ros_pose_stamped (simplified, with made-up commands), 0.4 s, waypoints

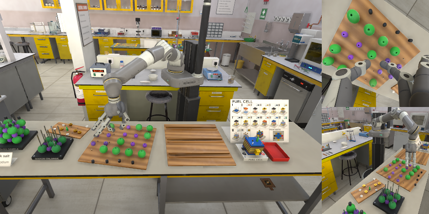R 637 448 157, 0 0 -100, 99 12 0, 25, tips 0 -25 175, 30 122 159, 0 23 178, -30 125 157. Base. Camera 725 1311 775, -33 -80 -49, -93 37 3
pose: {position: {x: 0.6373, y: 0.4485, z: 0.1566}, orientation: {x: 0.665, y: 0.747, z: 0.000, w: 0.002}}
gripper: {position: 0.0247}
thumb: {thumb_x: 0.0000, thumb_y: -0.0251, thumb_z: 0.1754}
index: {index_x: 0.0303, index_y: 0.1224, index_z: 0.1591}
middle: {middle_x: 0.0000, middle_y: 0.0229, middle_z: 0.1780}
ring: {ring_x: -0.0303, ring_y: 0.1249, ring_z: 0.1568}
base: {forward: 0.0000, left: 0.0000, turn_left: 0.000}

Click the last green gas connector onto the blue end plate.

pose: {position: {x: 0.6371, y: 0.4486, z: 0.1568}, orientation: {x: 0.665, y: 0.747, z: 0.000, w: 0.003}}
gripper: {position: 0.0246}
thumb: {thumb_x: 0.0000, thumb_y: -0.0245, thumb_z: 0.1753}
index: {index_x: 0.0303, index_y: 0.1253, index_z: 0.1562}
middle: {middle_x: 0.0000, middle_y: 0.0230, middle_z: 0.1779}
ring: {ring_x: -0.0303, ring_y: 0.1250, ring_z: 0.1571}
base: {forward: 0.0000, left: 0.0000, turn_left: -0.195}
